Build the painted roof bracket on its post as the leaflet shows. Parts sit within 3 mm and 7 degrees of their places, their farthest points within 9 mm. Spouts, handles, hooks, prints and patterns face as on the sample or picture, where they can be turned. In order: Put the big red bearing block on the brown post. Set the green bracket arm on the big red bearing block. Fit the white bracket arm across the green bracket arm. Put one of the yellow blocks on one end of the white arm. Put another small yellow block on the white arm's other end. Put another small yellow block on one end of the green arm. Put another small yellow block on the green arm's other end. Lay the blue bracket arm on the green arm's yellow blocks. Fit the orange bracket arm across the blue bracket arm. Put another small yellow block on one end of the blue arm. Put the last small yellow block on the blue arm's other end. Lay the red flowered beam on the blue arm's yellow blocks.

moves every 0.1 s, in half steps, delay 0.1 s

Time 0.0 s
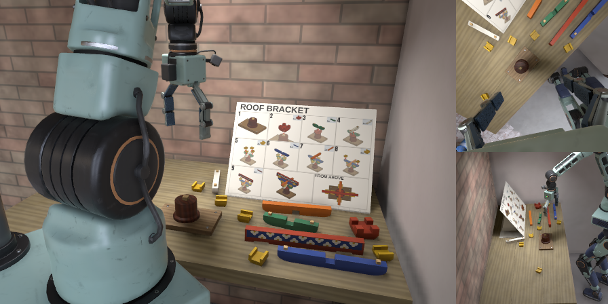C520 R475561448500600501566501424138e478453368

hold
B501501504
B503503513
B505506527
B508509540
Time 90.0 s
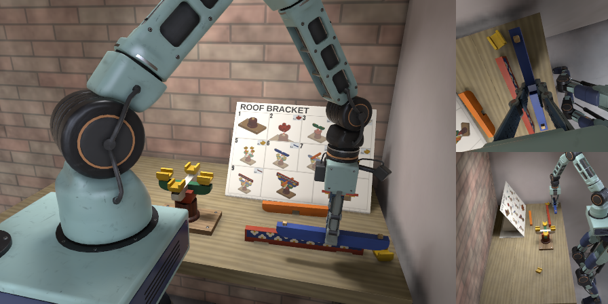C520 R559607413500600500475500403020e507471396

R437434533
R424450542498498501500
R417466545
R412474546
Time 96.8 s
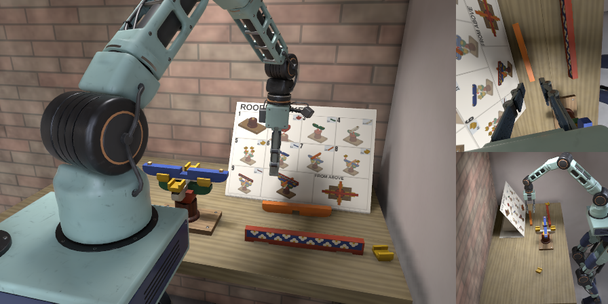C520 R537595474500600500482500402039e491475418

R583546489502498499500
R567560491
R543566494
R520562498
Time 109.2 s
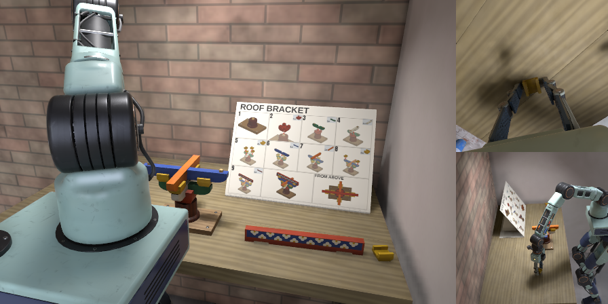C520 R400626494500600500573500432055e431495439

hold
R500500500
hold
hold
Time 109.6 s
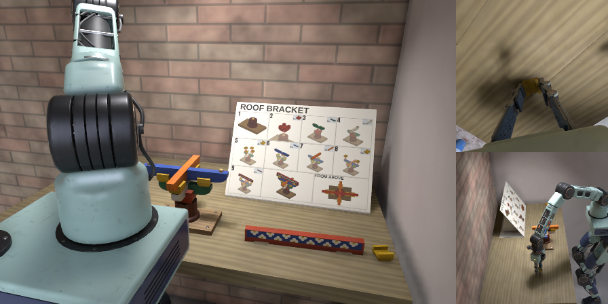C520 R400626494500600500573500432036e431495439

hold
R500498500
R500488500
R502476499
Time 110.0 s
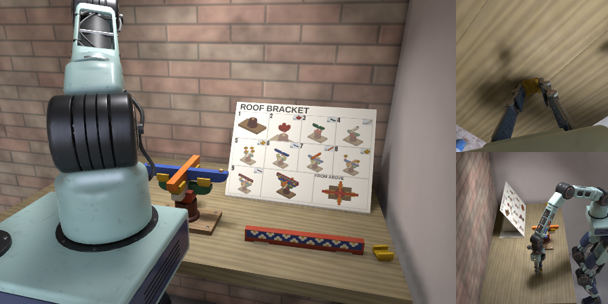C520 R400626494500600500573500432035e431495439

R513458493500502500500
R526444484499508498500e526452479
R538440478499520498500e529446472
R545444473500530500500e523444466
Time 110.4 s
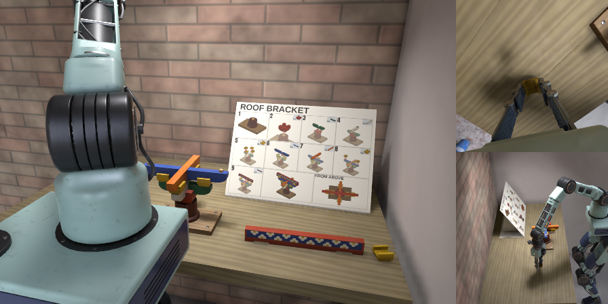C520 R404616492500600501570500428035e434488435

R547448473498536501500
R545448473497538500500
R546450472499538498500
R546448472499536498500
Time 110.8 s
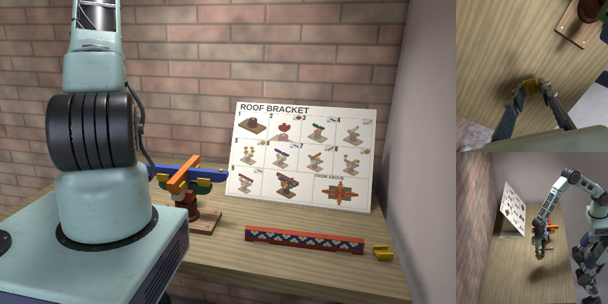C520 R413605487499600500551501414035e439475427

R547448473499536498500
R546450475497538500500
R546450475499538498500
R545448473499538498500
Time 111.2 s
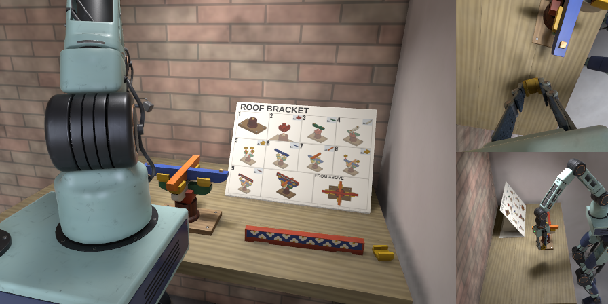C520 R425593480500600500521501402035e443466418

R545450473499536498500
R546450475499536498500
R545450473497536500500
R545450473499534498500
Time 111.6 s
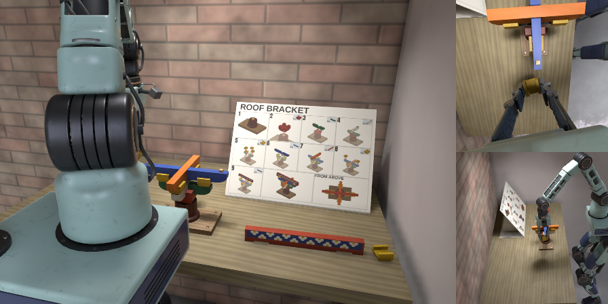C520 R433583475500600501496501400035e446458407

R546460475499526498500
R541474478500514500500
R528502485500506500500
R516522491
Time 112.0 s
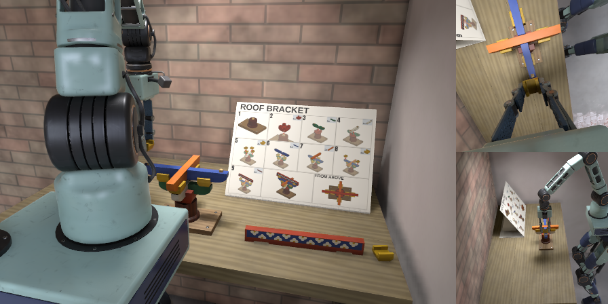C520 R444574469500600501476501403035e449453398

R506530495
R502524499
hold
R500504500500500500500
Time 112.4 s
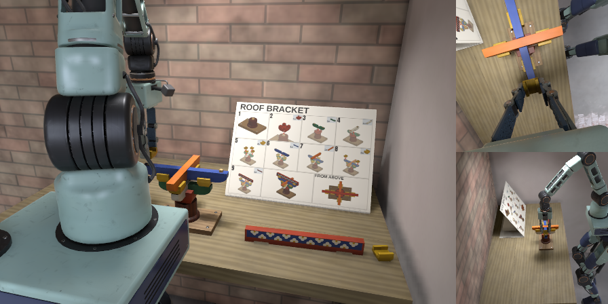C520 R445579468500600500476500403035e449454400

R500500500
hold
R500500500
R502506499498502501500
R503512498
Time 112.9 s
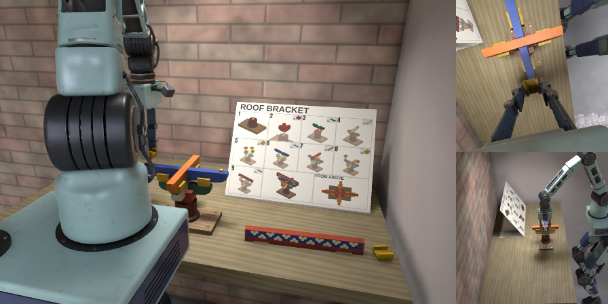C520 R445579468500600500476500403035e449454400

R502514499
R500512497
R499510498
R500508500
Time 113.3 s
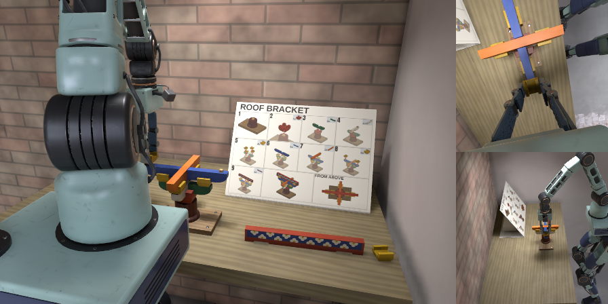C520 R446582467500600499475499403035e449455402

hold
R500502500
hold
hold
R500500500500500500515
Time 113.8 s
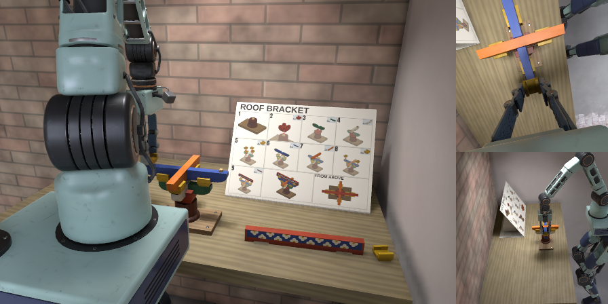C520 R445583467500600500475499403035e449455402

hold
hold
hold
R501494502
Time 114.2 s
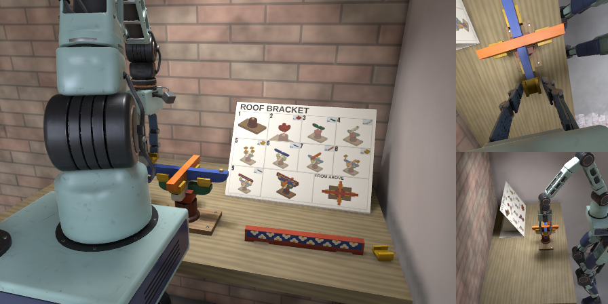C520 R446583467500600500475499403051e449455402

R501484502
R502466499
R503444498499500498500
R511432492499498498500
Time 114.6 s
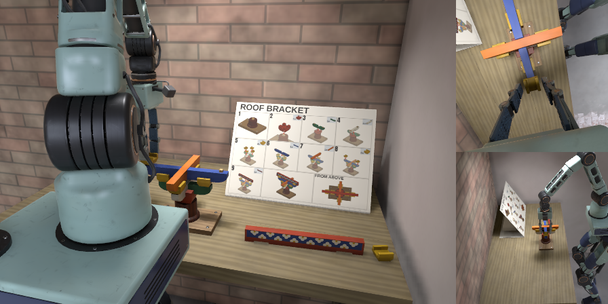C520 R446578467500600500475499403051e450454400

R527434483499498498500
R547458469500498497504
R567488457499496496500
R580512447499494496500
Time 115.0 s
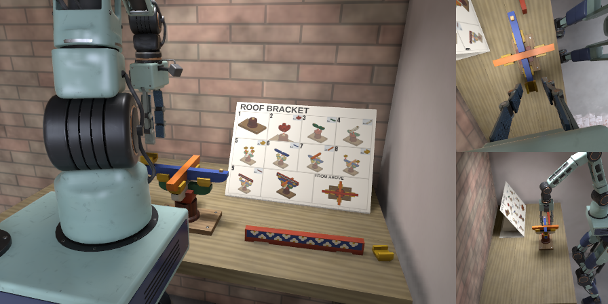C520 R453566462502600500477500403054e452450389

R584524445499494496500
R586530445498494494500
R586532448498494494500
R585532451499496496500
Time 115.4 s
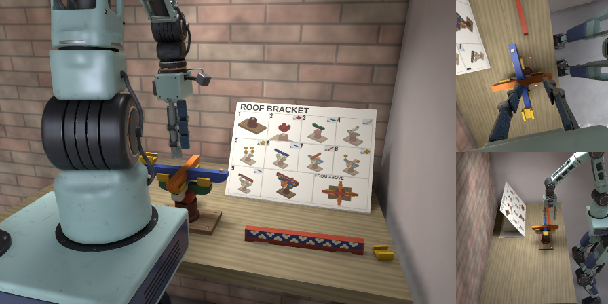C520 R472572450505600499481500402055e456448383

R587530453501496494500
R590530457500494493500
R594532459498494494500
R593532465499494496500
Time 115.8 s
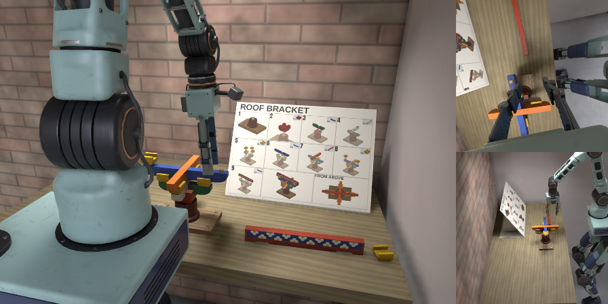C520 R492579440509600500485501401055e459448382

R594532469501494494500
R596532473500494493500
R600532478500496493500
R598532482501496494500
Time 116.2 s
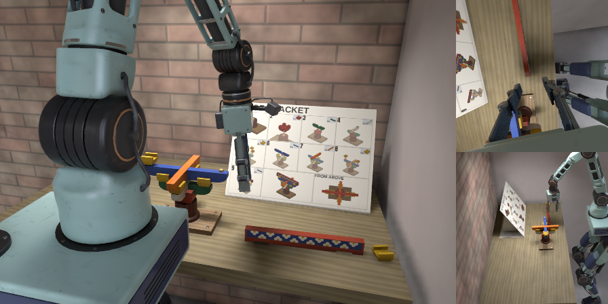C520 R511585434512599500490501401055e466450389

R599532483501494494500
R600532485498494494500
R600530485498494494500
R600530485500494493500
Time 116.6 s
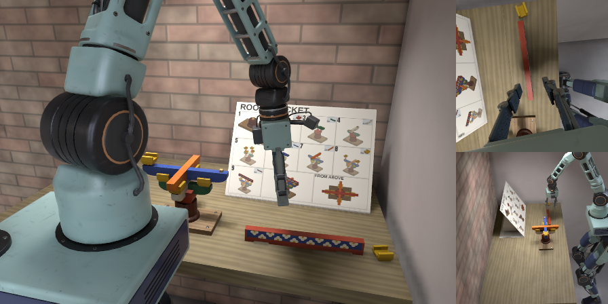C520 R536593429516599500494501400055e477455397

R598532486501496494500
R598532486501496494500
R600532485500494493500
R600530485500494493500
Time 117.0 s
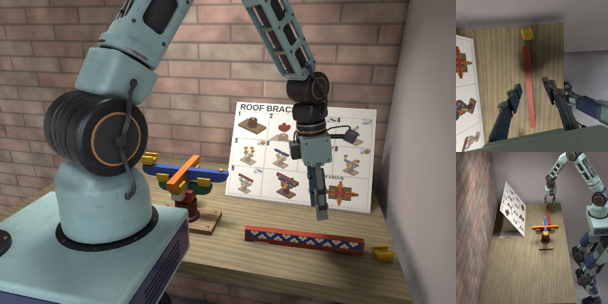C520 R558600426519598500498501400055e492463401

R600530485501494494500
R599532483501496494500
R599532483501498494500e567548487
R587532487
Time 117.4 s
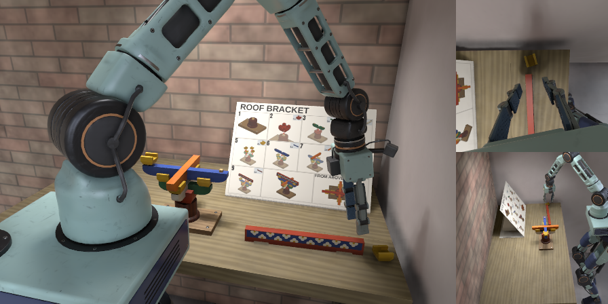C520 R580607422523597500502500400055e506473401

R571532489500498497500
R545530495
R520526498
R506518501
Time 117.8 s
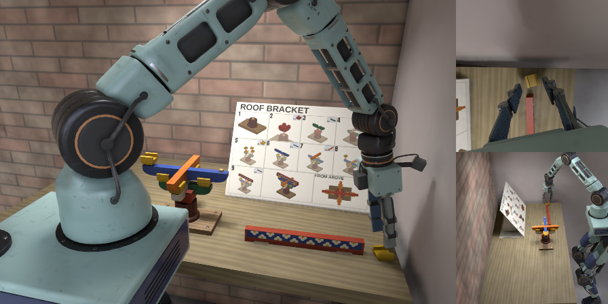C520 R593614420523597500503500400055e518483399

R498508501
R498502501
hold
hold
R503508500
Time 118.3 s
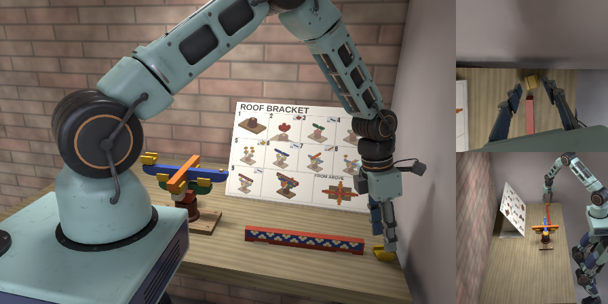C520 R593616420524597501503500400055e519485399

R504518499
R504532499
R504540499
R503536500
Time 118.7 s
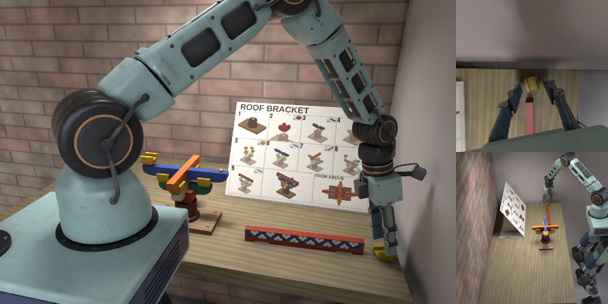C520 R594618420524597501503500400055e521487400

R500524500
R500512500
hold
hold
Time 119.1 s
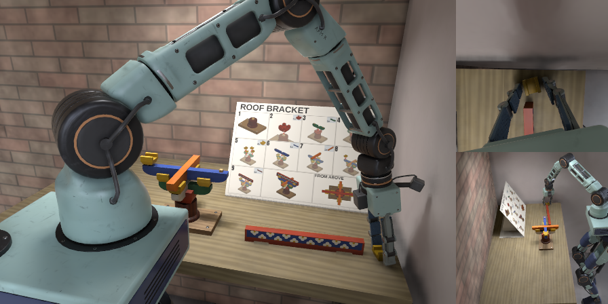C520 R594625420524597501503500400055e523491401

R500498500500500500473
hold
R500500500
hold
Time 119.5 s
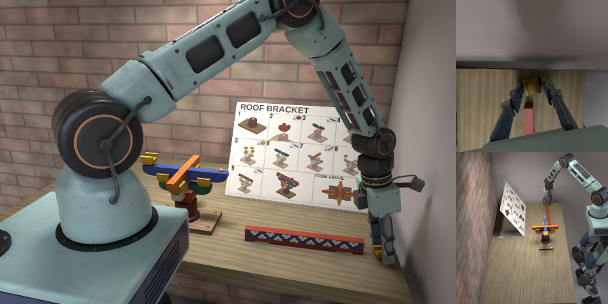C520 R594625420524597501503500400041e523491401

hold
hold
R500500500
R500492500
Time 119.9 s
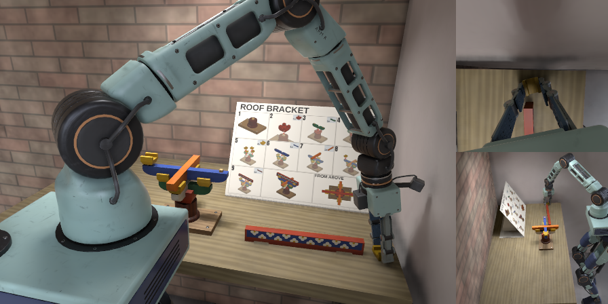C520 R594625420524597501503500400036e523491401

R500478500
R497458500
R490442503500502500500
R469432512500504500500
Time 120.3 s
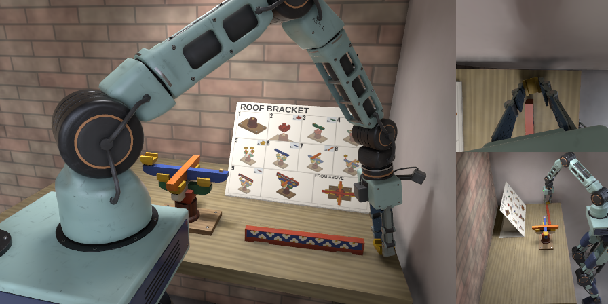C520 R594619420524597501503500400036e521488400

R445432520498506501500
R427444525498508501500
R415458529498508501500
R411468530498508501500
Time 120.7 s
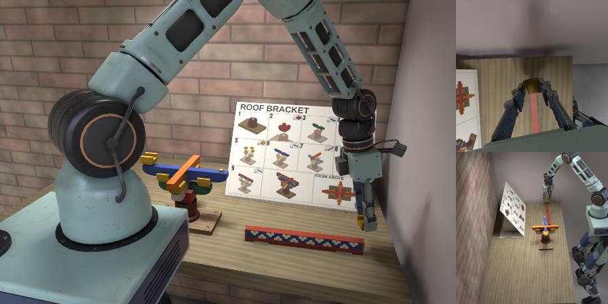C520 R583606424524597500499500400036e509476402

R412468531498506501500
R412468531498506501500
R412468531498508501500
R411468530500508500500
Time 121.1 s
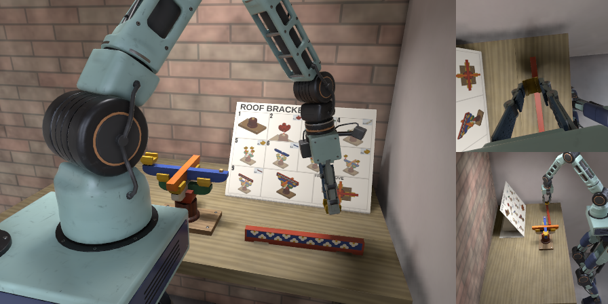C520 R561598432524597498493500400036e493467406

R411468530500508500500
R409468531498508501500
R412468531498508501500
R412468531498508501500
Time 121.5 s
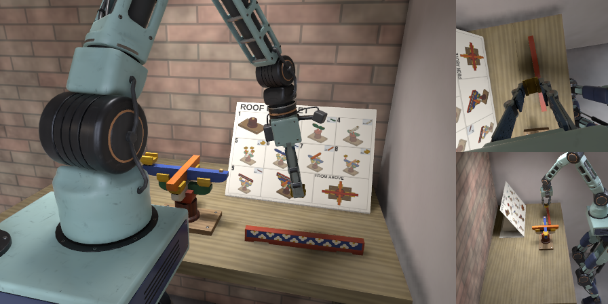C520 R541591439524597497486500401036e477460406

R412468531498506501500
R409468531500506500500
R412468531500508500500
R412468531498508501500
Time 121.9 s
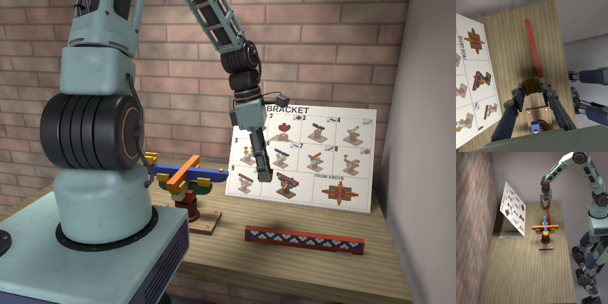C520 R521584446524597496481501402036e463455402

R412468531498506501500
R415472529500506500500
R425474527
R442488522
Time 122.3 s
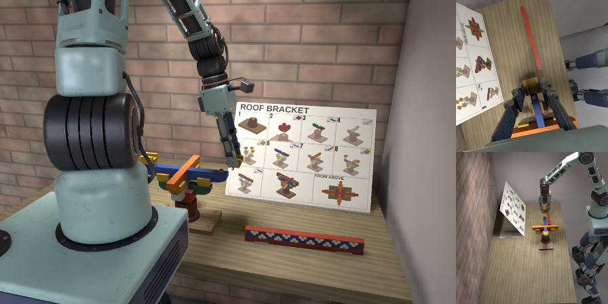C520 R502577452524597495476500403036e454453398

R461502514
R479512508
R491516504
R498512501
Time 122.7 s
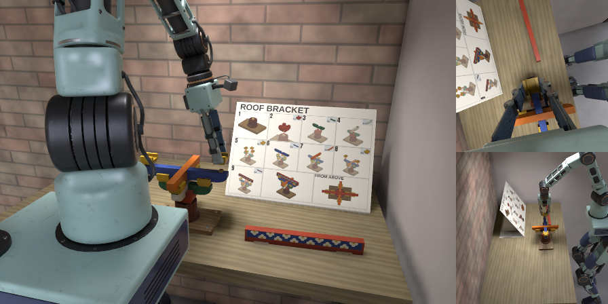C520 R494578455524597494476500403036e451453397

hold
hold
R500500500500502500500
hold
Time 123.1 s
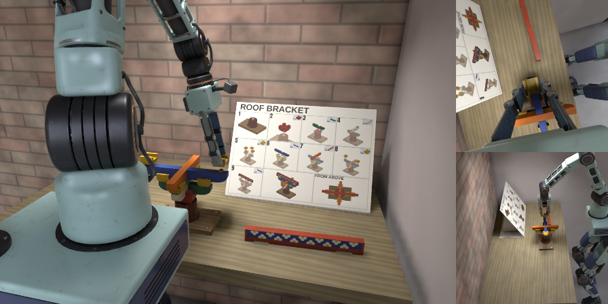C520 R494579455523597495476500403036e451453398

hold
R503506500
R505512504
R502514503
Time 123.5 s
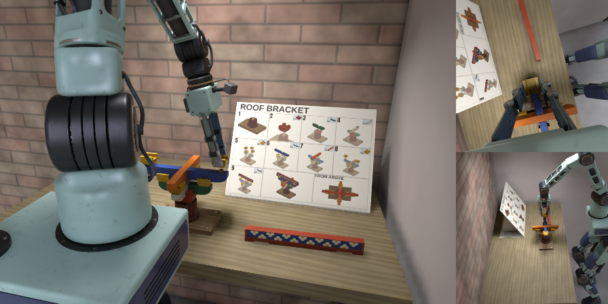C520 R495580455523597494475500403036e451453399

R501512502
R500510500
R500508500
hold
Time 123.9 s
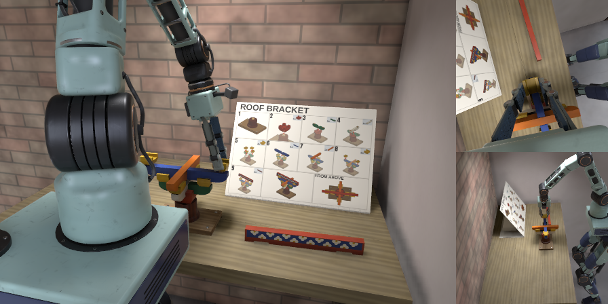C520 R495582456524597494476500403036e451455401

hold
hold
R500500500498500501515
hold
hold
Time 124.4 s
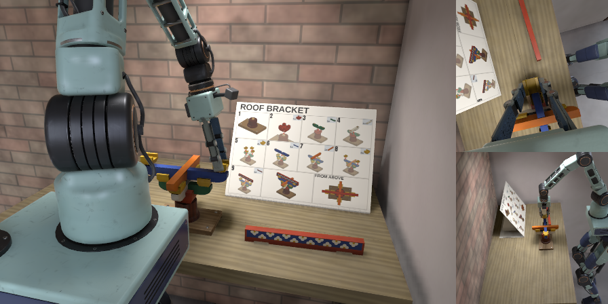C520 R495582456523597494476500403036e451455402

hold
hold
hold
R500494500
R500486500
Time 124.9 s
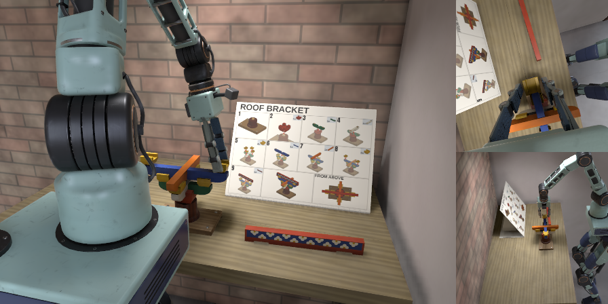C520 R495582456523597493476499403051e451455402

R502470499501500502500
R504454499
R517452493501500504488
R531470485502498506500
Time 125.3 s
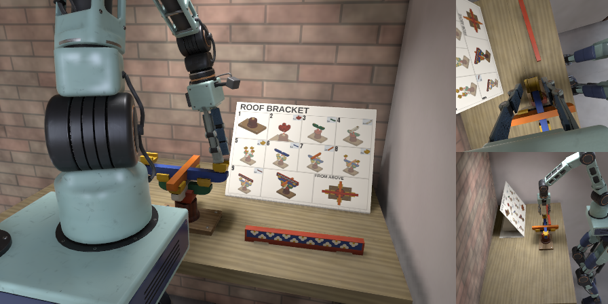C520 R496575455522597494476500403051e452453397

R548496478502498506500
R559524472500500507500
R569544470501498509500
R575552468503498510500
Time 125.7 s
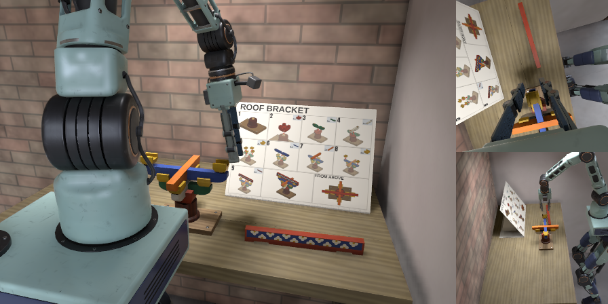C520 R507576450517599495477499403039e457452395

R578552464503498510500
R576550465503498510500
R577552467504498509500
R577552467504498509500
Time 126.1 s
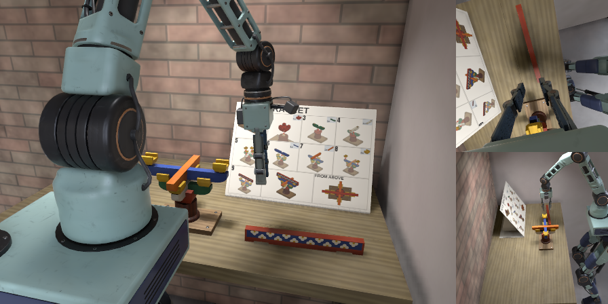C520 R524587442508600497478499402039e468456403

R577550467504498509500
R574552466503498510500
R565552470503498508500
R550550477502498503500
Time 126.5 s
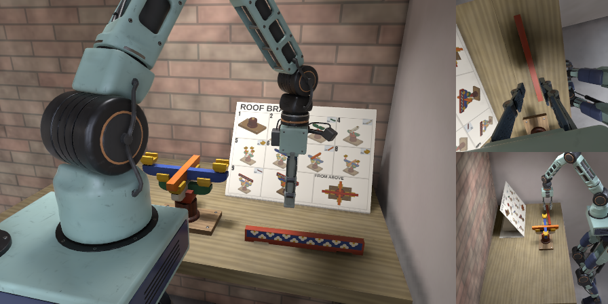C520 R539598436502600499479499402039e486464407

R533548484e547530503
R519548492
R509542496
R504530499
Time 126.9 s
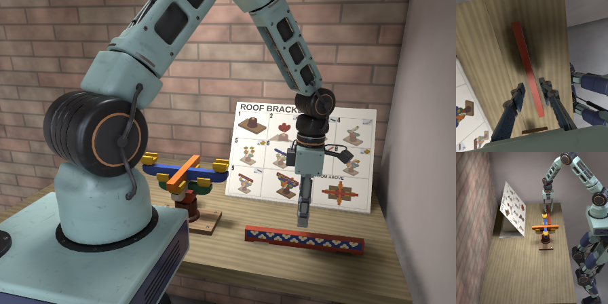C520 R548610432500600500480500402039e497471409

R501518502
R500508500
hold
hold
